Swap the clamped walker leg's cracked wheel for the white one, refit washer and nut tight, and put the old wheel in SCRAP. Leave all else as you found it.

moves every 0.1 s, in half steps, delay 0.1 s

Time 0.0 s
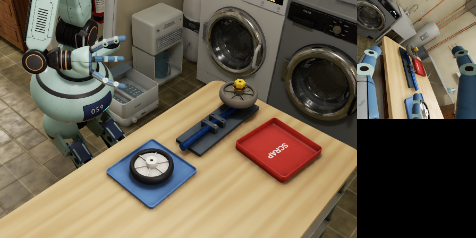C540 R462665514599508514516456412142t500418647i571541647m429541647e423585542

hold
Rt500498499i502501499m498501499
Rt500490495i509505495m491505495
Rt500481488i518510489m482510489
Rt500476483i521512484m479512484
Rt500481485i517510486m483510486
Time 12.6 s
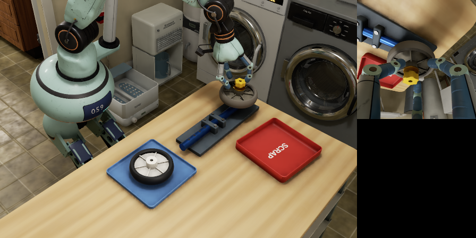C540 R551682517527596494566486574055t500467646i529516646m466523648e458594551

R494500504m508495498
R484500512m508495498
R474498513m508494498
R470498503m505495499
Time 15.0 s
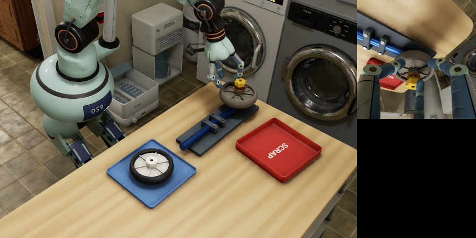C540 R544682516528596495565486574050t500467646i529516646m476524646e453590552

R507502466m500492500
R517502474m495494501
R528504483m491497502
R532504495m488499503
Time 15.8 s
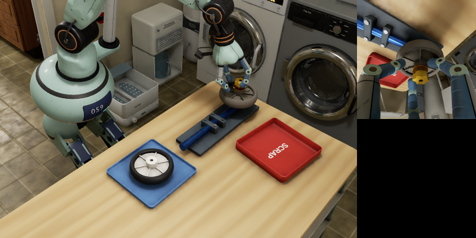C540 R551682512527596494566486574050t500467646i529516646m467506646e459594549

R503498536500500508500m500511501
R501492530505500524500m505507500
R514492504507498534500m507503499
R535496465509498536500m507499499
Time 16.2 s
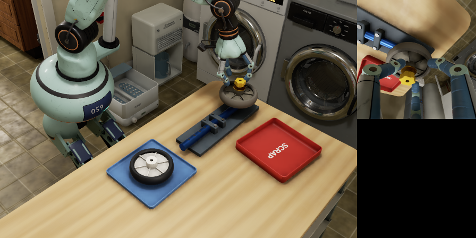C540 R551680519516599496567492574055t500467646i529517646m465519648e461595550

R535500455507500528500m506498499
R517502474504500514500m504497499
hold
hold
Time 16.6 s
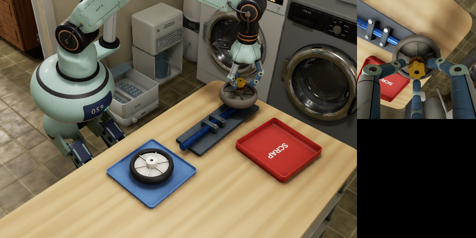C540 R556680512500600500568500574051t500467646i529517646m471517647e476608545

hold
R502502500
hold
R502502500
hold
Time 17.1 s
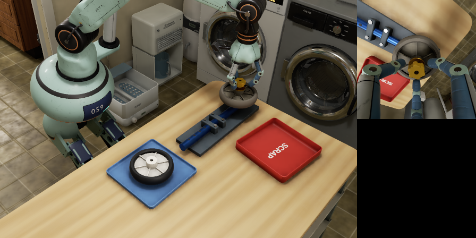C540 R556680512500600500568500574050t500467646i529517646m471517646e476608545

R500502500
hold
hold
R500500500500540500500t500505500i495497500m505497500
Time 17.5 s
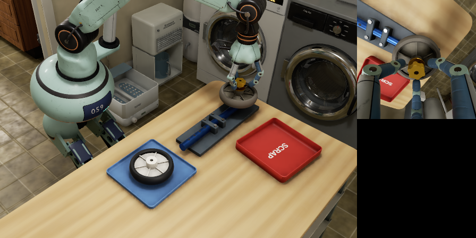C540 R556681512500600500568500574050t500467646i529517646m471517646e476609544

R500500500500572500500t500511500i490494500m510494500
R500500500500554500500i490494500m510494500
Rt500501500i497499499m502499499
Rt500506498i491495496m509495496
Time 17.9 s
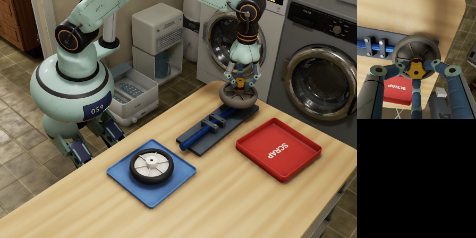C540 R556681512500600500589500545030t500477646i520512647m480512647e476608545

R500500500500490500500t500502500i497498499m503498499
R500500500500450500500t500508498i490494497m510494497
R500500500500408500500t500512495i484491492m516491492
R500498500500388500500t500515493i481489489m519490490
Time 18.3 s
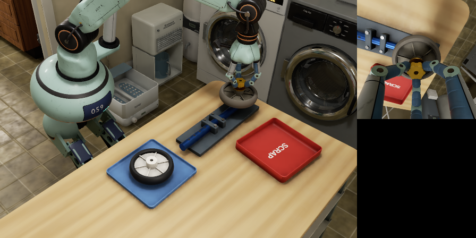C540 R556681512500600500575500567025t500478646i518510646m483510645e476608545

R500496500498386500500m518490490
R500496500498388500500i482490490
R500496500500396500500t500513494
R500498500500434500500
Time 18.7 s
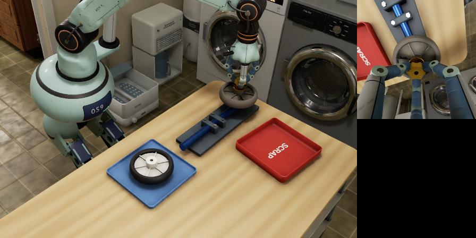C540 R556680512500600500499500600023t500479645i517510645m484509645e476608545

hold
hold
R500500500500500500500
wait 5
R500498500
hold
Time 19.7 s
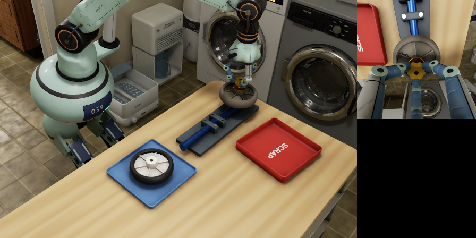C540 R556680512500600500479500598023t500479645i517510645m484509645e476609545

hold
hold
R500494500
R500486500
R500482500
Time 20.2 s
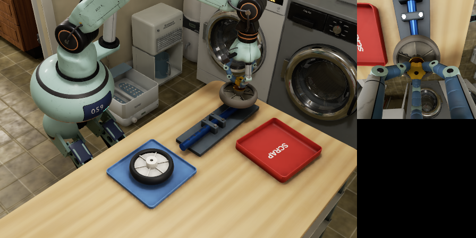C540 R556679512500600500479500598023t500479645i517510645m484509645e476608545

R498480498500502500500
R492480496500510500500
R482482494500522500500
R466494489500540500500
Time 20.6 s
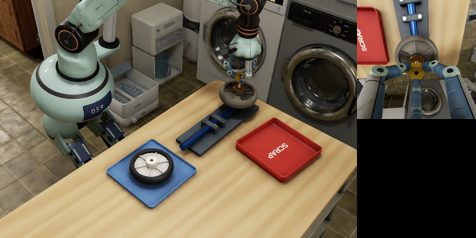C540 R555675512500600500482500598023t500479645i517510645m484509645e475608545

R452508483500560500500
R437518476500580500500
R425524472502592500500
R417530470502600500500
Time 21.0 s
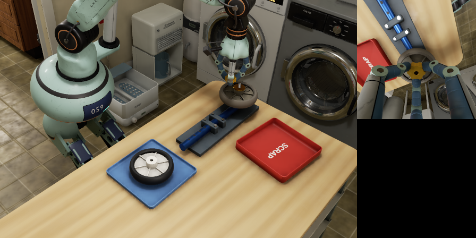C540 R545676509501600500526500597023t500479645i517510645m484509645e467601545

R417534470500604502500
R417536470500606502500
R415540470500606502500
R415542470500606502500
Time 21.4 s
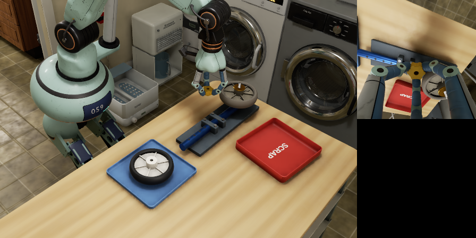C540 R527684502501600500586500550023t500479645i517510645m484509645e457595545

R415546470500606502500
R419550472500602500500
R425550474500594500500
R437550478500578502500
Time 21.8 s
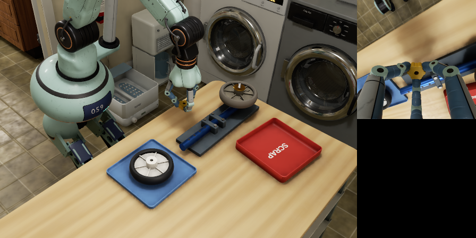C540 R509694495501600500597499474023t500479645i517510645m484509645e450591545

R452552483500560502500
R472546491500536500500
R490538496500514500500
R498522500
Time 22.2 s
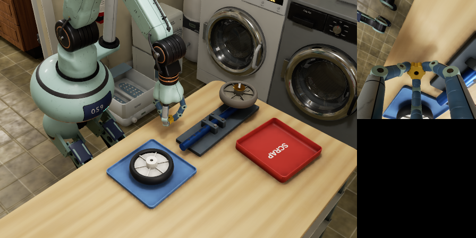C540 R498705492500600500575500434023t500479645i517510645m484509645e449592542

hold
hold
hold
R500502498
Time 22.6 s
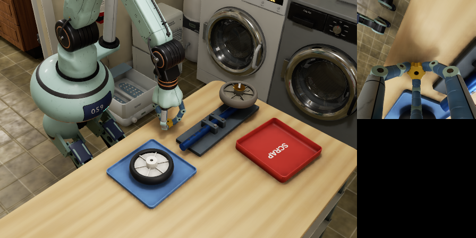C540 R498708492500600500574500433023t500479645i517510645m484509645e450593541

R500506498
R500508500
R500508500
R500506500
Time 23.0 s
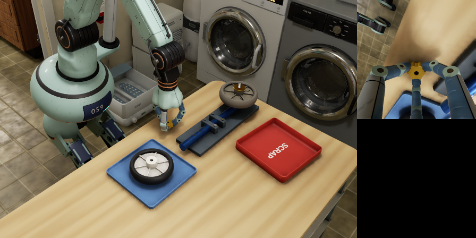C540 R498709491500600500574500433023t500479645i517510645m484509645e450593540

R500504500i481491490m518491491
R500504500
R500504500
R500500500
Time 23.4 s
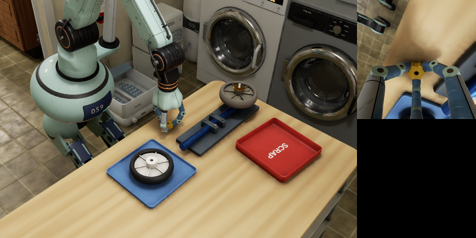C540 R498710491500600500574500433023t500479645i517510645m484509645e451594540

hold
hold
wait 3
Rt500511496i484492492m515492492
Rt500504498i493496497m507497497
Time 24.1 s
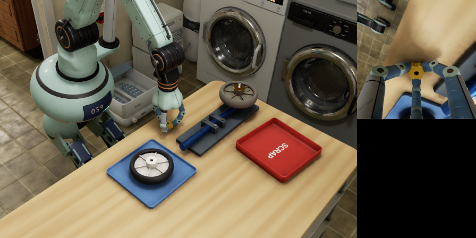C540 R498710491500600500574500433023t500479645i517510645m484509645e451594540

Rt500499500i501500500m499500500
Rt500497500i502501500m498501500
Rt500496500i504503500m496502500
Rt500491500i508505500m491506500
